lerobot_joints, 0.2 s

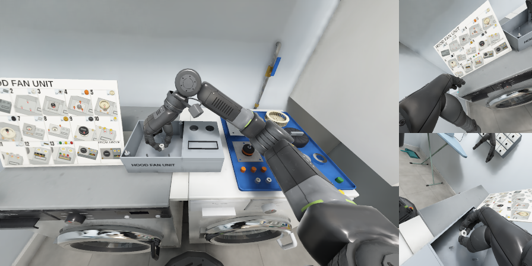R joints 82 26 -54 95 96 -87 -28, 467 -28 107, -1 0 -100, -6 100 0, 7, tips 16 35 125, 24 57 126, 6 57 125, -10 42 57, -22 41 52. L joints 123 100 -74 124 97 -92 20, 331 422 204, 0 0 -100, -100 9 0, 96, tips 15 12 123, 21 -106 124, 4 -106 125, -13 -107 122, -28 -104 102. Torso joints 203. Base. Head -20 35. Camera 142 -28 444, 69 -28 -67, -34 -94 5
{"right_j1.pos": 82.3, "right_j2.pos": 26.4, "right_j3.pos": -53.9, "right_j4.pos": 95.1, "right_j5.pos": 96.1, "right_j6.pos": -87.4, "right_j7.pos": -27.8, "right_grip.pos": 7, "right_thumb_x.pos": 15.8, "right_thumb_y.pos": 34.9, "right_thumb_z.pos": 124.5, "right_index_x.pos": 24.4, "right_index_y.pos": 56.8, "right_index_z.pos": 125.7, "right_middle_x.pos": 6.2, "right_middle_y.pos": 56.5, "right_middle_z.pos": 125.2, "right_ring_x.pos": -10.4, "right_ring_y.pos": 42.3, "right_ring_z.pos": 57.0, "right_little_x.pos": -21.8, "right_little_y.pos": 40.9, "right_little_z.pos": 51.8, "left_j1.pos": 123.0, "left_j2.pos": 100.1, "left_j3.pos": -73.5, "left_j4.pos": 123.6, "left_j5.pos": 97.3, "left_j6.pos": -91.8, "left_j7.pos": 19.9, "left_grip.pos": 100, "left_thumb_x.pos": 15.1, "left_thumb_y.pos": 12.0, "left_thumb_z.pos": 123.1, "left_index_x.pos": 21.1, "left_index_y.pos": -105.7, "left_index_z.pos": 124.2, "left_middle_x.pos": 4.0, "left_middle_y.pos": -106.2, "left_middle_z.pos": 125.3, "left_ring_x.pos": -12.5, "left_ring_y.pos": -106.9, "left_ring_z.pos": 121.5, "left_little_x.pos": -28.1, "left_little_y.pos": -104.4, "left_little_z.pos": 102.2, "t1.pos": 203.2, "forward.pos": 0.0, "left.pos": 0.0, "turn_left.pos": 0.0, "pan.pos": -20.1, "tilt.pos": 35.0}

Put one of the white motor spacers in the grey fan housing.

{"right_j1.pos": 82.4, "right_j2.pos": 18.3, "right_j3.pos": -56.4, "right_j4.pos": 83.9, "right_j5.pos": 94.4, "right_j6.pos": -86.7, "right_j7.pos": -37.5, "right_grip.pos": 0, "right_thumb_x.pos": 17.1, "right_thumb_y.pos": 43.7, "right_thumb_z.pos": 121.9, "right_index_x.pos": 23.2, "right_index_y.pos": 51.8, "right_index_z.pos": 124.0, "right_middle_x.pos": 6.1, "right_middle_y.pos": 52.9, "right_middle_z.pos": 123.5, "right_ring_x.pos": -10.6, "right_ring_y.pos": 42.5, "right_ring_z.pos": 56.9, "right_little_x.pos": -21.3, "right_little_y.pos": 40.9, "right_little_z.pos": 52.1, "left_j1.pos": 123.0, "left_j2.pos": 100.0, "left_j3.pos": -73.5, "left_j4.pos": 123.6, "left_j5.pos": 97.3, "left_j6.pos": -91.8, "left_j7.pos": 19.9, "left_grip.pos": 100, "left_thumb_x.pos": 15.1, "left_thumb_y.pos": 12.0, "left_thumb_z.pos": 123.1, "left_index_x.pos": 21.1, "left_index_y.pos": -105.6, "left_index_z.pos": 124.2, "left_middle_x.pos": 4.0, "left_middle_y.pos": -106.2, "left_middle_z.pos": 125.3, "left_ring_x.pos": -12.5, "left_ring_y.pos": -106.9, "left_ring_z.pos": 121.5, "left_little_x.pos": -28.1, "left_little_y.pos": -104.4, "left_little_z.pos": 102.2, "t1.pos": 203.2, "forward.pos": -0.1, "left.pos": -0.1, "turn_left.pos": 0.0, "pan.pos": -20.0, "tilt.pos": 35.0}
